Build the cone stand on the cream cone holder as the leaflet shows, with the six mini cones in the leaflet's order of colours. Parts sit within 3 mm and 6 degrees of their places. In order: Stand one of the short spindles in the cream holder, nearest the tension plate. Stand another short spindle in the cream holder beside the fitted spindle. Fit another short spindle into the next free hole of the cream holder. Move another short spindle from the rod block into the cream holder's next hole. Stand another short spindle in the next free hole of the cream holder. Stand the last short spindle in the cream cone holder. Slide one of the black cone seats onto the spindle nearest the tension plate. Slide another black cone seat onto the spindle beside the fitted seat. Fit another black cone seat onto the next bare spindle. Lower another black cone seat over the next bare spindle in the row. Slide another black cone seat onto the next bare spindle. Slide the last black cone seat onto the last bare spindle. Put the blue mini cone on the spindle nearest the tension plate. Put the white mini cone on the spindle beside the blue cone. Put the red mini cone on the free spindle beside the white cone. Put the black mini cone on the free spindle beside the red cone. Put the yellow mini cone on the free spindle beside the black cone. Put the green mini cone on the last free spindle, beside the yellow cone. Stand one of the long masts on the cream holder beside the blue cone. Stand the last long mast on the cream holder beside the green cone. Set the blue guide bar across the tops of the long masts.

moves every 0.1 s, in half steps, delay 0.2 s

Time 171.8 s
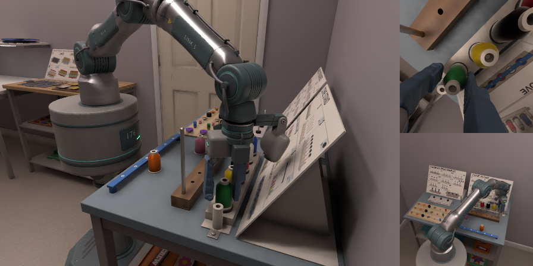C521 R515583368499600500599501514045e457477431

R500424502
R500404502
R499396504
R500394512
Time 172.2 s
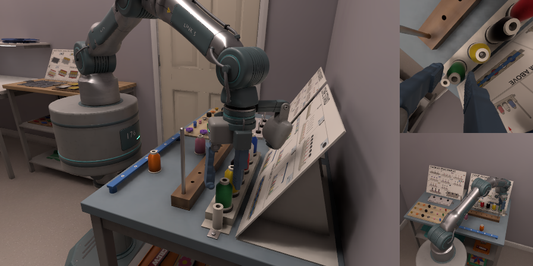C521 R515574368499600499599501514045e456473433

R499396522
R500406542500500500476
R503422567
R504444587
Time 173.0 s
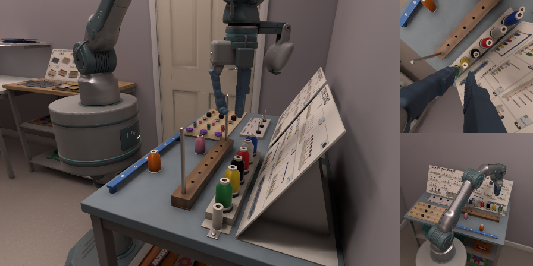C521 R517539387499600499599501514021e449449449

R503496607
R503498607
R506498606
R506496606
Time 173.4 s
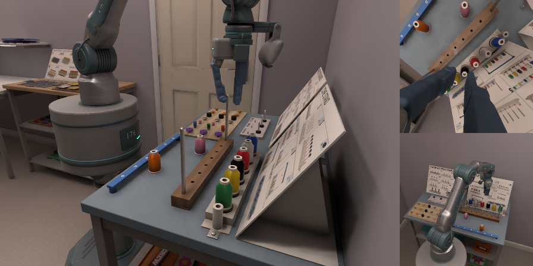C521 R518539410499600499599501514021e446440462

R505496608
R505498608
R506498606
R504498604
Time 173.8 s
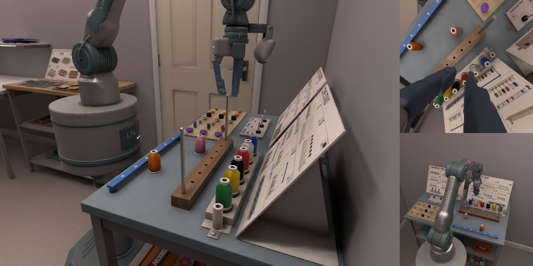C521 R520539433499600499599501514021e444434473

R504498602502500498500
R503504581
R501514549
R499518520
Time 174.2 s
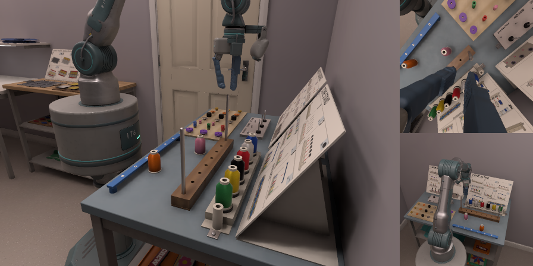C521 R521539455500600499599500514021e442431483

hold
hold
hold
hold
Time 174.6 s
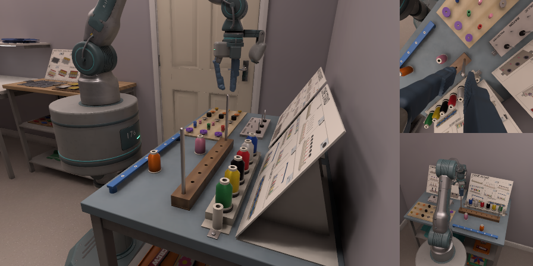C521 R522542462500600499599500514021e442431485

hold
hold
R498498498
hold
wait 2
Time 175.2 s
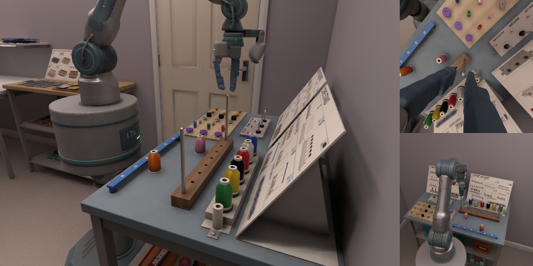C521 R522542462500600500599500514021e442431485

R496506501
R496518501498498500500
R496532501
R498540502
R496538499
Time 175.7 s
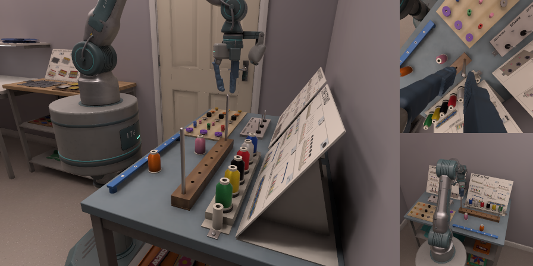C521 R522544461500600499599500515021e443431485

R494532499
R494520499
R496512501
hold
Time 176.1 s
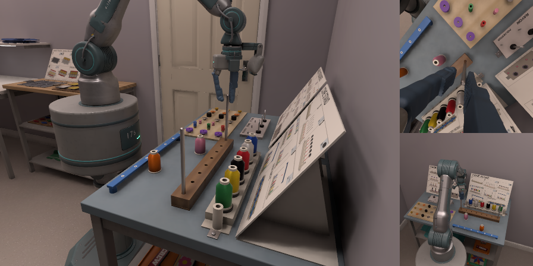C521 R521553461500600499599500515021e446433484

R498500500
R498498500
R498498500500500500478
hold
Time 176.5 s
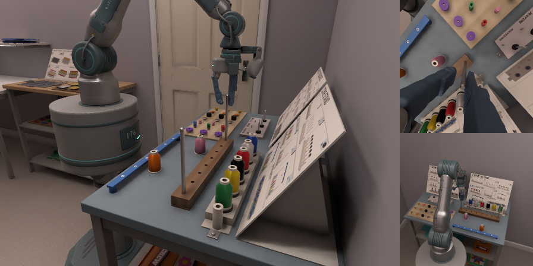C521 R521554461500600499599500515021e447434484

hold
hold
hold
hold
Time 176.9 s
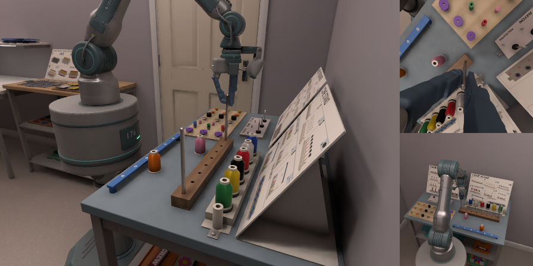C521 R521555461500600499599500515009e447434484

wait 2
R498484502
R498472502
R498460502
R500450498
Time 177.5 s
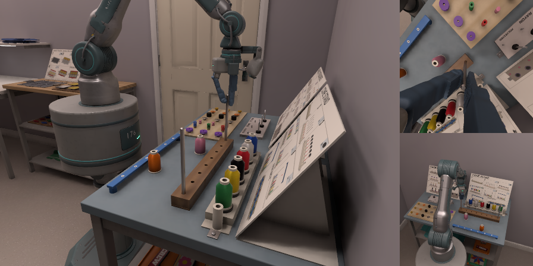C521 R521554461500600499599500515008e447433484

R511436492
R527430480
R554448465
R572476452
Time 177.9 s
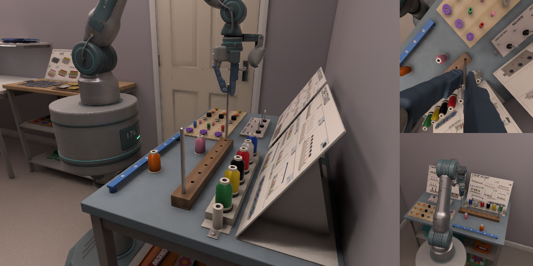C521 R522543461500600499599500515008e443431485

R581496447
R572500452
R547508469
R520516485
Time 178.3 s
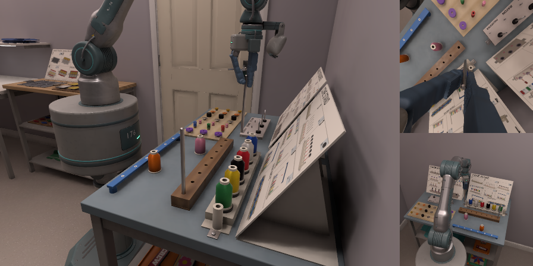C521 R537536451499600499599501515008e452438480

R505512497
hold
hold
hold
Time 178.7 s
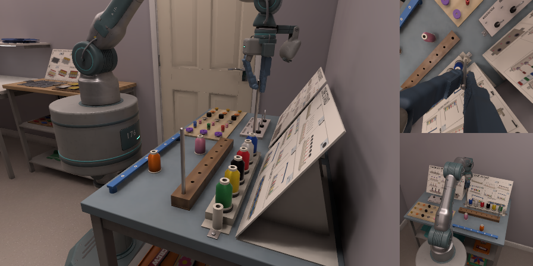C521 R543539446500600499599500515008e458444477

R500502502
R500506502
R498508502
R498510502
